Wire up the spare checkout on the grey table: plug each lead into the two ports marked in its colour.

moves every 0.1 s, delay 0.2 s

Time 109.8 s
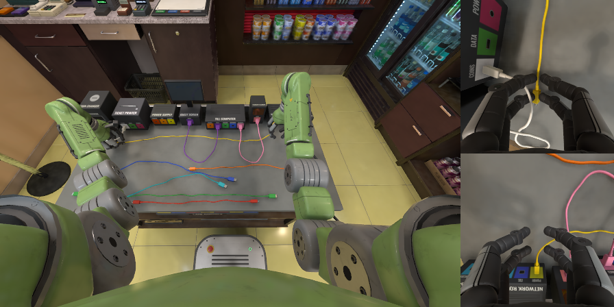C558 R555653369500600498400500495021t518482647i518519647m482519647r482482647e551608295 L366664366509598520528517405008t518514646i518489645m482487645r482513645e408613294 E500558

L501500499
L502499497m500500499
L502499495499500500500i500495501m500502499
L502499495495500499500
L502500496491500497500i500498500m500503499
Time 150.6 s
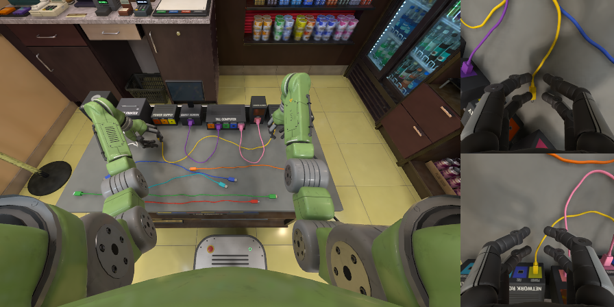C558 R555653369500600498400500495021t518482647i518519647m482519647r482482647e552608295 L411664367540590515431541440016t519516646i518484646m482484646r482516646e423619290 E500558

hold
Lm500501500
hold
L501500500m500502500
L503500501498500502500
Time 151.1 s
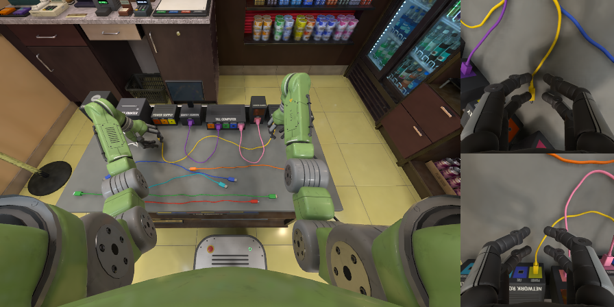C558 R555653369500600498400500495021t518482647i518519647m482519647r482482647e551608295 L411664367540590515431541441016t519516646i518484646m482483647r482516646e423619290 E500558

L505500503496500504500
L506500504494500507500m500503499
L506500504493500508500
L507499504492500509500
L507500504492500510500
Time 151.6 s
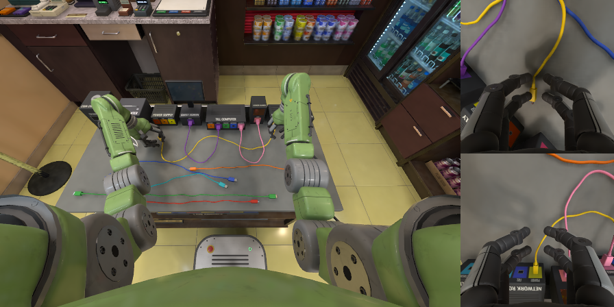C558 R555653369500600498400500495021t518482647i518519647m482519647r482482647e552608295 L412665368534594510428532438016t519516646i518484646m482484646r482516646e425618293 E500558

L506502503491500512500m500500501
L505503502490500512500
L504504501490500511500
L502504500492499508500m500500501
L501502500
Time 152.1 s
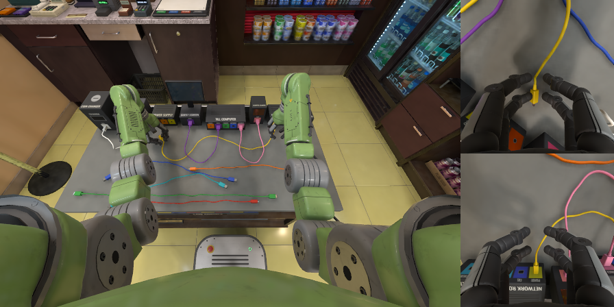C558 R555653369500600498400500495021t518482647i518519647m482519647r482482647e551608295 L415665370515599495424508435016t519516646i518484646m482484646r482516646e429613300 E500558

L500501499499500502500m500499500
hold
hold
hold
L500501499506500504500t500496500i500503500m500503500r500497500
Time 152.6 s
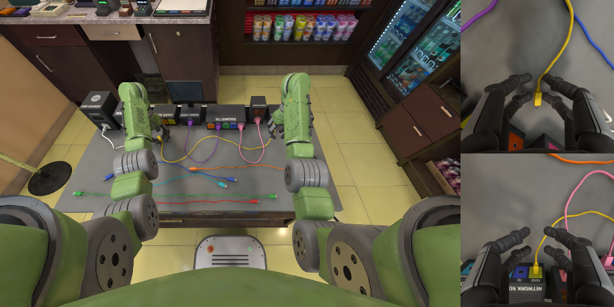C558 R555653369500600498400500495021t518482647i518519647m482519647r482482647e551608295 L415666370509599490424500435016t519516646i518484646m482484646r482516646e431610303 E500558

L500501499511500509500t500495500i500504500m500504500r500496500
L501501498509500508500i500504500m500504500
L501500498505500504500t500495500i500505500m500504500r500496500
L500499499t500495500i500505500m500499500r500501500
Lt500495500i500505500m500499500
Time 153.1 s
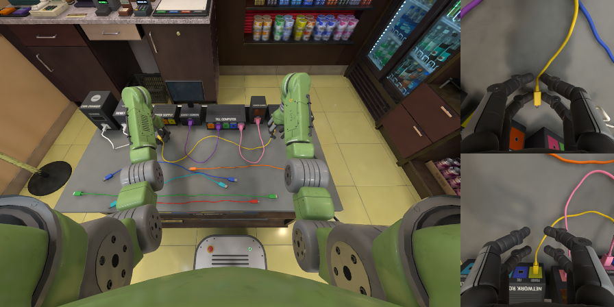C558 R555653369500600498400500495021t518482647i518519647m482519647r482482647e551608295 L415666371500600500424500435008t519511646i518487646m482487647r482514647e435617297 E500558

Lt500495500i500505500r500501500
Lt500495500i500505500
Lt500494500i500506500
Lt500494499i500507499
Li500508499
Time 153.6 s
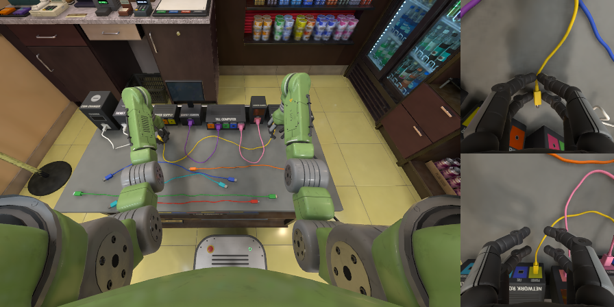C558 R555653369500600498400500495021t518482647i518519647m482519647r482482647e551608295 L415666371500600501424500435000t519506648i518491648m482486647r482515647e435617296 E500558

Lt500491495i500513494m500510496r500490496
Lt500479488i500530483m500527487r500473487
Lt500470479i500542467m500539474r500461474
Lt500468477i500545463m500541470r500459471
Lm500541471r500460472
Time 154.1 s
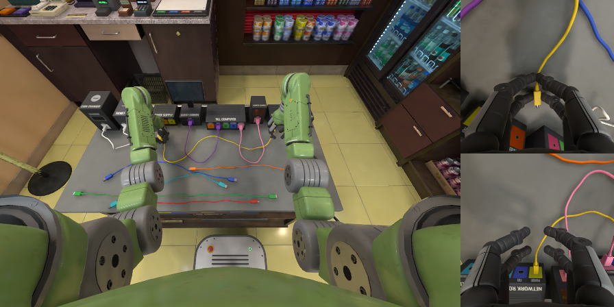C558 R555653369500600498400500495021t518482647i518519647m482519647r482482647e551608295 L415666371500600501424501435000t519503647i518493648m482489646r482512646e435617297 E500558

Li500545464
hold
L500496499500501501500
L501490499500503501500
L505481501500507500500
L508477502500512500500
L510479503500517500500
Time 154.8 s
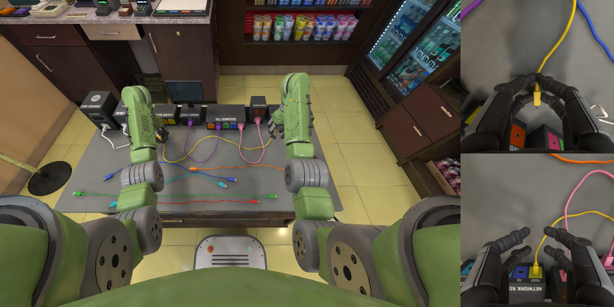C558 R555653369500600498400500495021t518482647i518519647m482519647r482482647e551608295 L415665371499600501423500436000t519502646i518493648m482489645r482511645e435617297 E500558

L511485504500519500500
L511491505500520500500
L511495505500520500500
L511499505500520500500
L511500506500519500500
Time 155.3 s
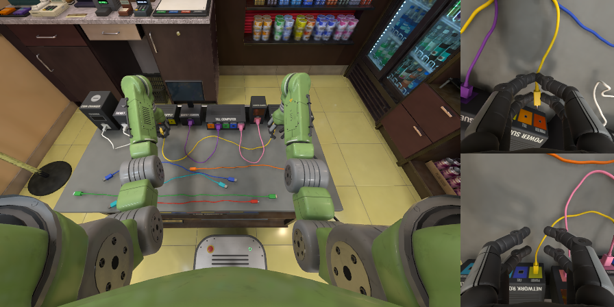C558 R555653369500600498400500495021t518482647i518519647m482519647r482482647e551608295 L419656373499600501408500461000t519502646i518493648m482489645r482511645e437612299 E500558

L509504509500518500500
L507506511501516500500
L504507510501512500500
L502505507500506500500
L501503504500503500500
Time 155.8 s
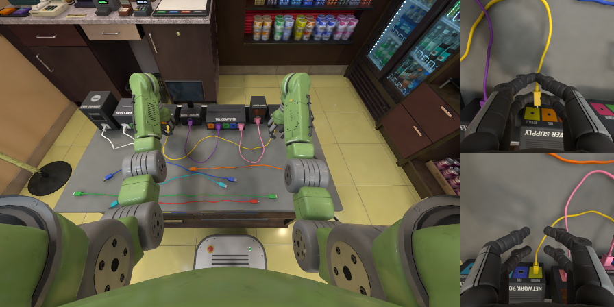C558 R555653369500600498400500495021t518482647i518519647m482519647r482482647e551608295 L424658378500600501400500493000t519502646i518493648m482489645r482511645e438609302 E500558

L500501501
hold
L500499499
hold
hold
